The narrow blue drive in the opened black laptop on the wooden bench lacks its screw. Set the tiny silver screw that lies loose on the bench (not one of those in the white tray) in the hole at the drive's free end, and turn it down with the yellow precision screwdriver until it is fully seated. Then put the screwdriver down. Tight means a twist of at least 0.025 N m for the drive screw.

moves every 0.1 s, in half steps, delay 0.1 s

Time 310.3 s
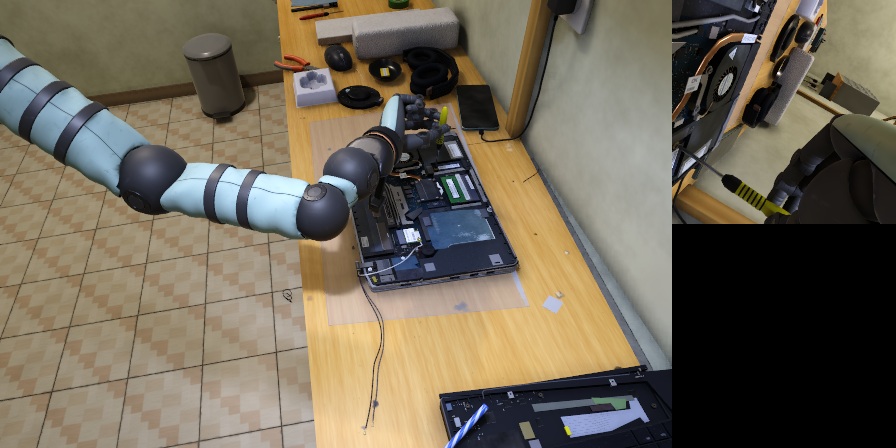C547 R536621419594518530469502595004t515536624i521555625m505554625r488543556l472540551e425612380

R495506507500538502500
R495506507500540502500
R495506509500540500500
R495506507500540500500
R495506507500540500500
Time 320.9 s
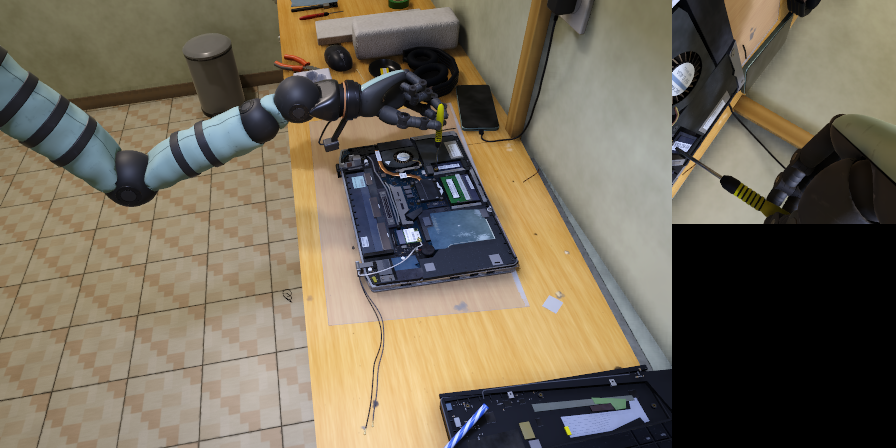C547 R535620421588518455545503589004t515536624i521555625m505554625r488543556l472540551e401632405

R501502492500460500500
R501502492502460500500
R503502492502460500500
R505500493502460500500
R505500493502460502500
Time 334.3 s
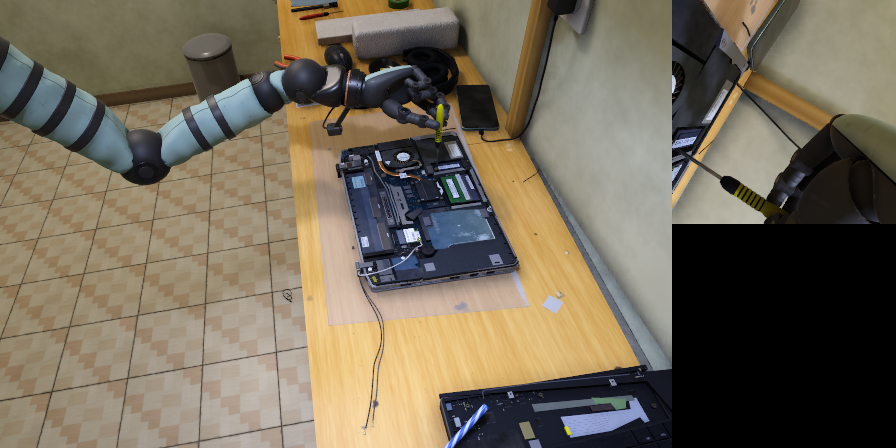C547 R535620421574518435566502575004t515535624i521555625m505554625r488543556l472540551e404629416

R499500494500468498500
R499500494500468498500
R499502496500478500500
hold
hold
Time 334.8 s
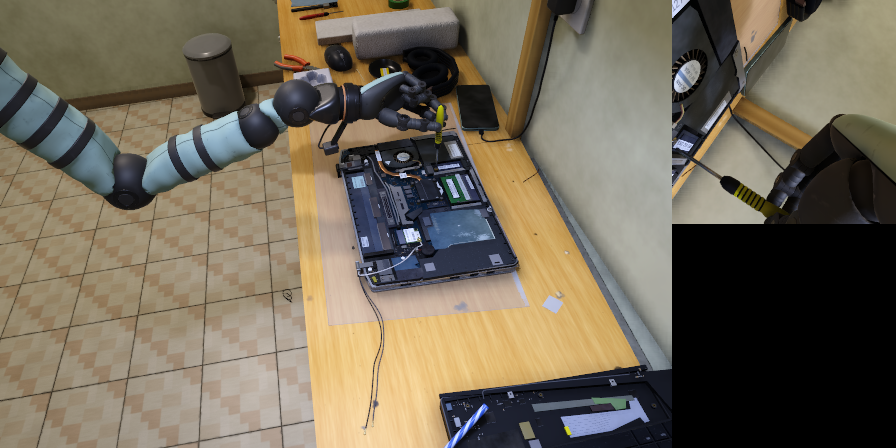C547 R535621421586518453548502588004t515535624i521555625m505554625r488543556l472540551e401632407

hold
R503500496500484500500
R501500496500468500500
R499502490500462500500
R499502492502460500500
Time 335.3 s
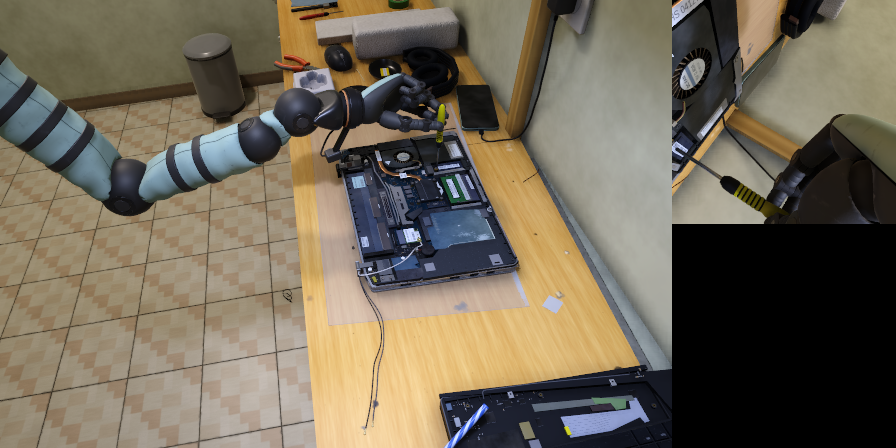C547 R535620420594518469531503595004t515535624i521555625m505554625r488543556l472540551e402631401

R501500494502460500500
R501500492500460500500
R501502492500460500500
R501500492500460502500
R503500494500460502500
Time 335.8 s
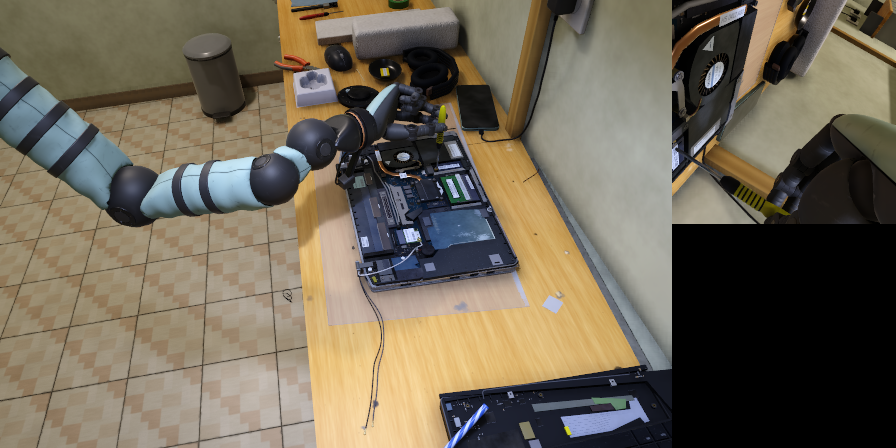C547 R535621420598518505494503600004t515535624i521555625m505554625r488543556l472540551e414624388

R505500495502460500500
R503500494502464500500
R503498492500468502500
R503498496500476502500
R502498498500488500500
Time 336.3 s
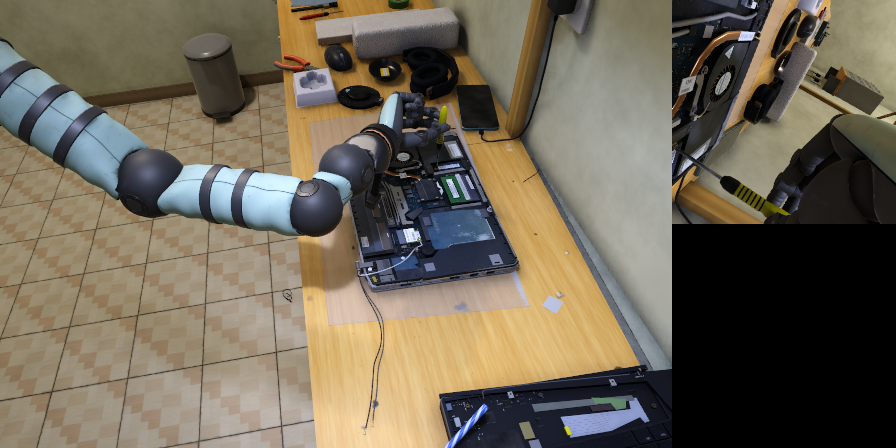C547 R536621420592518535464502593004t515535624i521555625m505554625r488543556l472540551e429606377

hold
hold
hold
R500500500
R498502502
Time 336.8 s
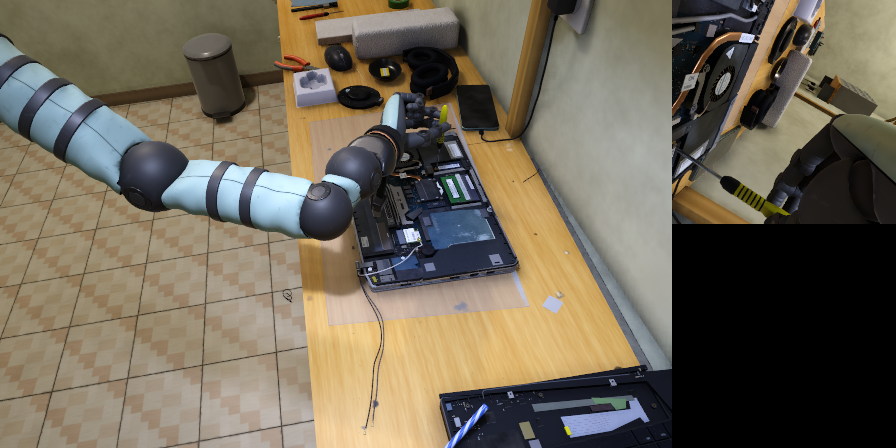C547 R536621420592518536463502593004t515535624i521555625m505554625r488543556l472540551e430605377

R498504502
R498506500
hold
R500502500
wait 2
R498504498
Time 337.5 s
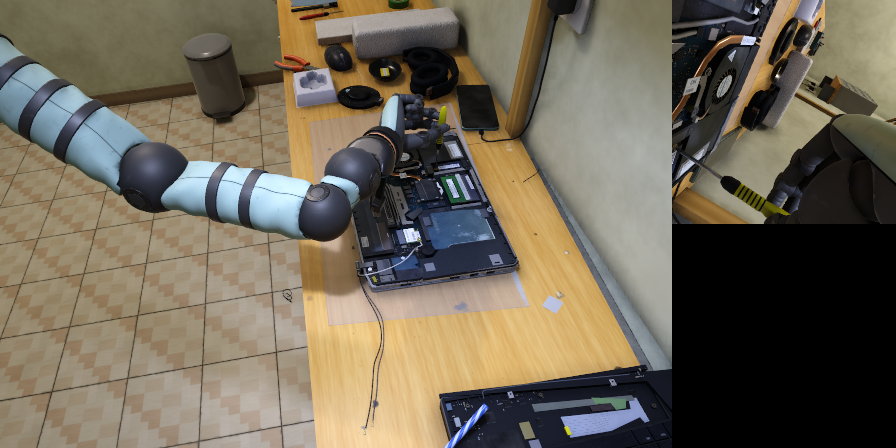C547 R535622420592518536463502593004t515535624i521555625m505554625r488543556l472540551e430606377

R498508498500502500500
R498508500500512502500
R497508504500524502500
R493508507500532500500
R493508509500538500500
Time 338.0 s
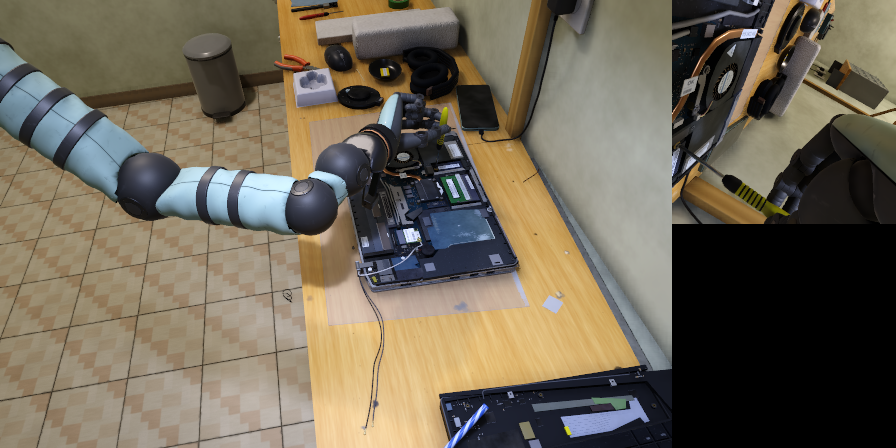C547 R536622420596518522478502597004t515535624i521555625m505554625r488543556l472540551e421616382

R495506509500540502500
R495506509500540502500
R495506507500540500500
R495506507500540500500
R497506508500540500500
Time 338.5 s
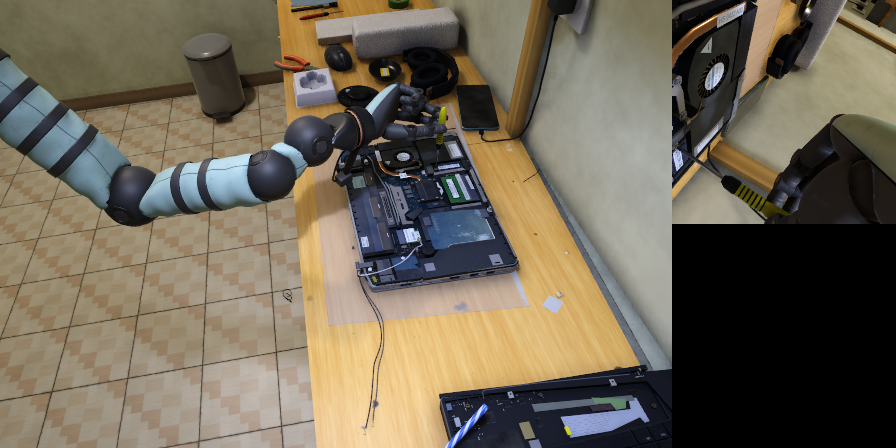C547 R535622420597518486514502599004t514535624i521555625m505554625r488543556l472540551e406629395

R497506508500540500500
R497506508500540500500
R499506506500540500500
R499506506500540500500
R499506508500540502500t506534484i499482492m500486492
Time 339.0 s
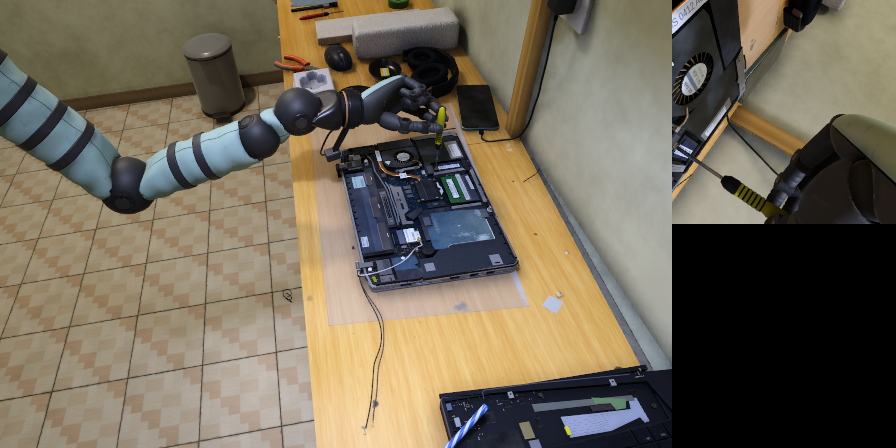C547 R535622421586518452549501587004t514535624i521555625m505554625r488543556l472540551e400632407

R501506508498540502500
R501508508498540502500
R501508506500542502500
R501508506500542502500
R501508506500540502500
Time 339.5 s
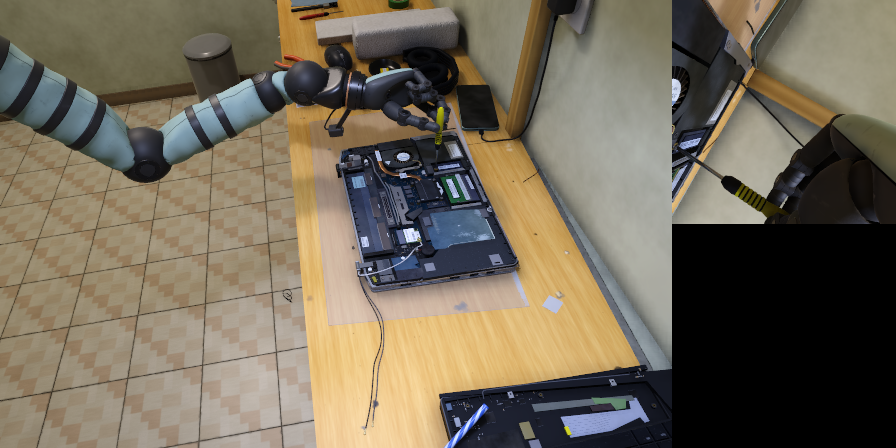C547 R535622421562518424577502564004t514536624i521555625m505554625r488543556l472540551e408625422

R499508504500540502500
R501508504500538502500
R501508506500534502500
R499508504500532500500
R498506502500520500500
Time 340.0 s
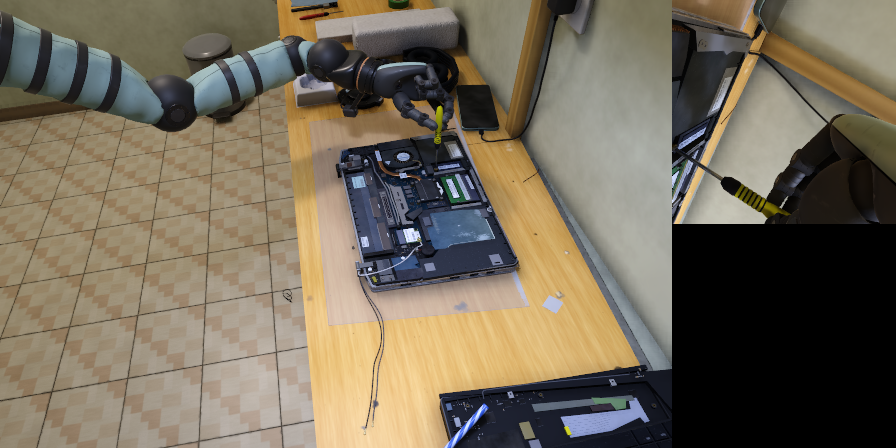C547 R535622422534518408594501535004t514536624i521555625m505554625r488543556l472540551e422607437

R496506499500508502500
hold
hold
R500500500
R500494498502498502500
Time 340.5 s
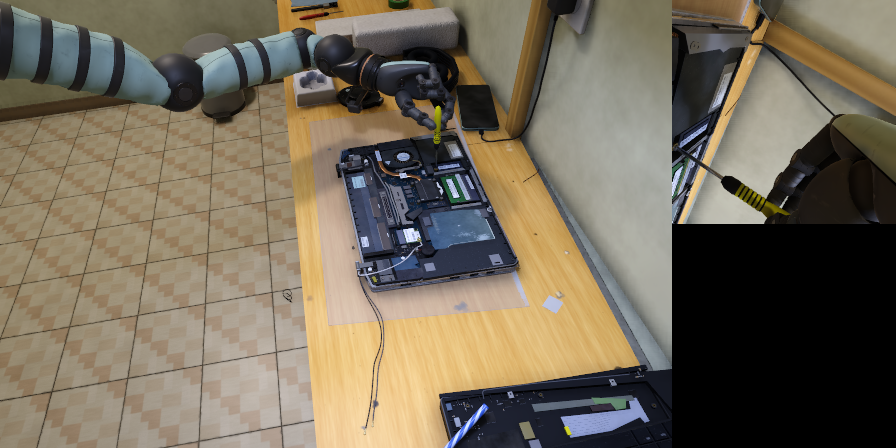C547 R535622422531518407595502532004t515536624i521555625m505554625r488543556l472540551e423604439

R501494496502486500500
R499498496500476500500
R493500493498468500500
R494498497500464498500
R495500495500462500500
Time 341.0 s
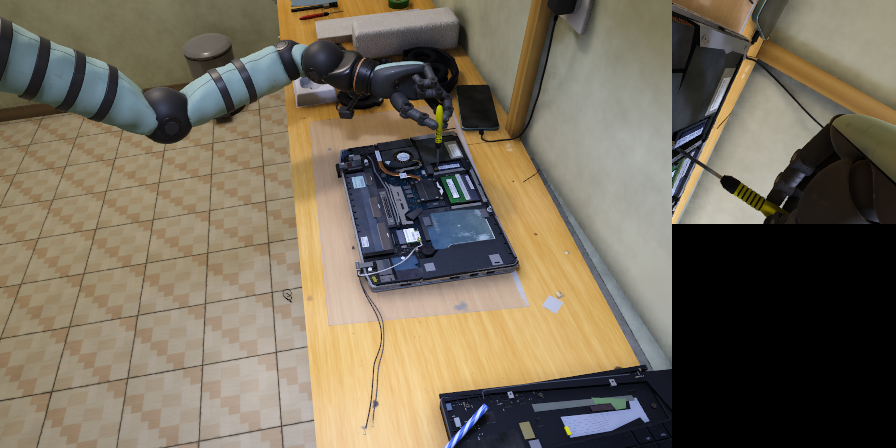C547 R535621421552519416585502553004t515536624i521555625m505554625r488543556l472540551e413619428

R497500495500460500500
R497498493500460498500
R497500493500462498500
R497500493500462500500
R499500494500460500500
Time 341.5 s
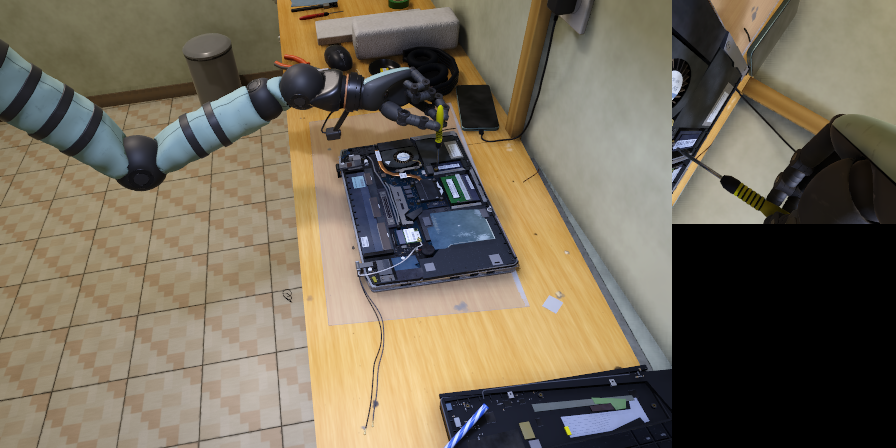C547 R535620421578518440560502580004t515536624i521555625m505554625r488543556l472540551e403630413

R499502492500460500500
R499502492500460500500
R499502494502460500500
R501500492502460500500
R503500492502460500500
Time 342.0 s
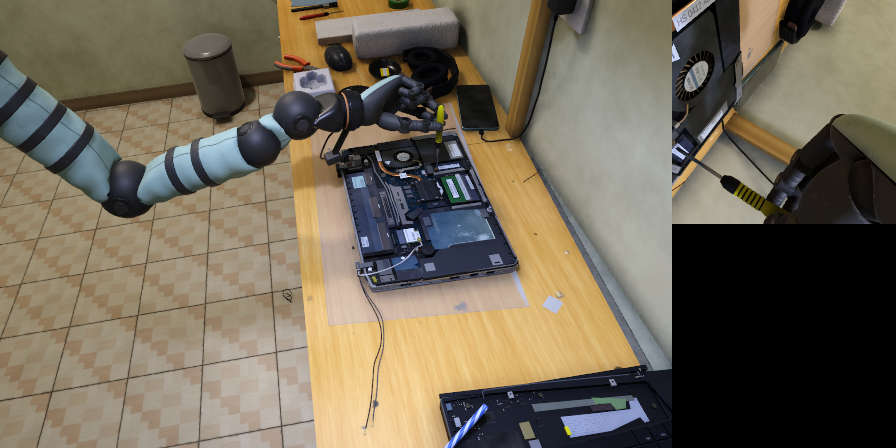C547 R535621421594518472528503596004t515536624i521555625m505554625r488543556l472540551e403631399

R503502492502460500500
R503500492502460500500
R503500492500460500500
R505500493500460502500
R505500491502460502500
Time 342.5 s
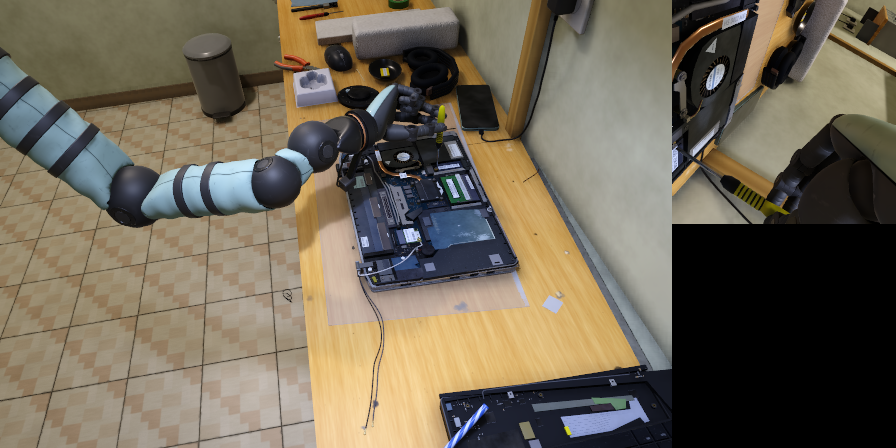C547 R535621420598518508491503600004t515536624i521556625m505554625r488543556l472540551e415622387

R505498491502462502500
R505498493502466502500
R505498497502470500500
R502498498500482500500
R502498498500494502500
